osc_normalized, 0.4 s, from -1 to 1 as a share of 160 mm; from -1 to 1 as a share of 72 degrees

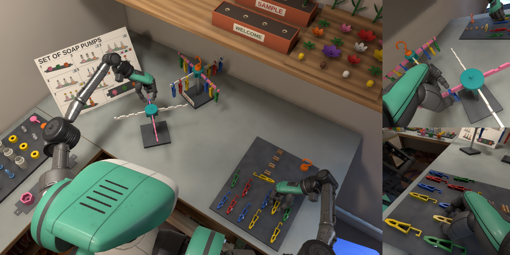R 427 -385 23, -49 13 -87, 24 97 1, 3, tips 15 33 124, 16 59 125, 6 44 67, -10 41 60, -21 40 54. L 639 221 180, -19 -17 -97, -55 83 -3, 9, tips 15 -30 125, 15 -64 125, 7 -43 74, -10 -41 66, -21 -39 59. Base. Camera -103 -246 1181, 54 20 -82, 35 -94 0

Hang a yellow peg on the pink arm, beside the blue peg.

[-0.005, 0.000, 0.029, 0.000, 0.000, 0.000, 1.00, 0.014, 0.002, 0.000, 0.000, 0.000, 0.000, 0.000, 0.000, 0.000, 0.000, 0.000, 0.000, 0.000, 0.000, 0.000, 0.002, -0.002, 0.041, 0.000, 0.000, 0.000, 0.81, 0.000, 0.000, 0.000, 0.000, 0.000, 0.000, 0.000, 0.000, 0.000, 0.000, 0.000, 0.000, 0.000, 0.000, 0.000, 0.000, 0.000, 0.000]
